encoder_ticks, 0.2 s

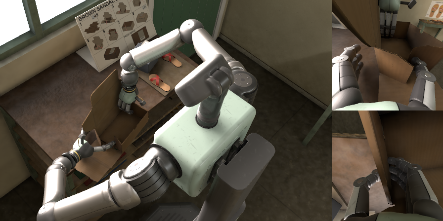R joints 87 27 -112 92 -66 -4 60, 523 -142 872, 1 0 -100, -9 100 0, 4, tips 0 -12 144, 23 8 145, 0 9 145, -23 12 146. L joints 42 47 -82 83 -14 42 127, 499 59 880, 9 -98 -20, -100 -10 0, 118, tips 0 68 146, 23 -68 147, 0 -68 146, -23 -68 147. Torso joints 813. Base. Camera -224 608 2348, 34 -47 -81, -74 -67 8
3037,2354,770,3098,1293,2000,2729,4,0,-12,144,23,8,145,0,9,145,-23,12,146,2521,2581,1119,2987,1887,2522,3493,118,0,68,146,23,-68,147,0,-68,146,-23,-68,147,813,0,0,2048

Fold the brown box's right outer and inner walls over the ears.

3037,2353,770,3098,1292,2000,2732,0,0,7,134,23,1,143,0,-3,140,-23,-1,141,2515,2616,1125,2994,1882,2550,3485,108,0,63,145,23,-61,147,0,-60,146,-23,-60,147,813,0,0,2048
